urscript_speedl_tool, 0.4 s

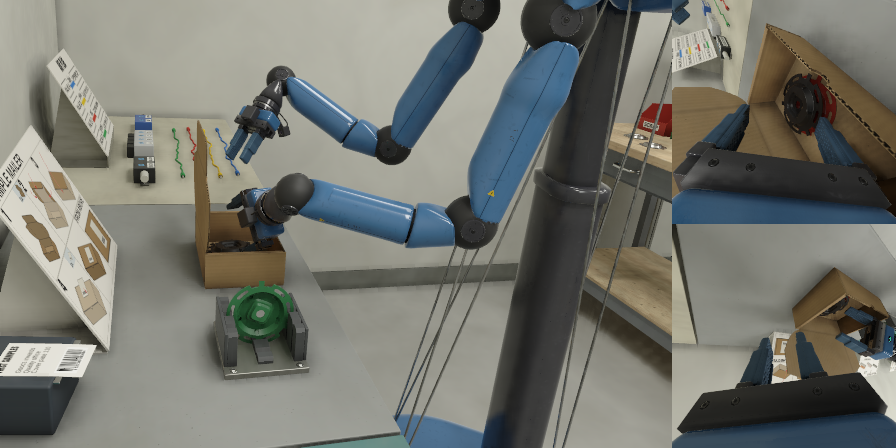R -200 395 1471, -37 74 -56, 83 0 -56, 34. L -156 488 1229, -51 59 63, 36 81 -46, 92. Base. Camera 567, 3 35 94, 100 -9 0

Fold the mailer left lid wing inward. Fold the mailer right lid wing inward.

speedl(in_tool([0.000, 0.000, 0.000, 0.00, 0.00, 0.00]), a=5) # right
rq_move(163) # right
speedl(in_tool([-0.001, 0.007, -0.011, 0.00, 0.00, 0.00]), a=5) # left
rq_move(5) # left
set_base([0.000, 0.000, 0.000])
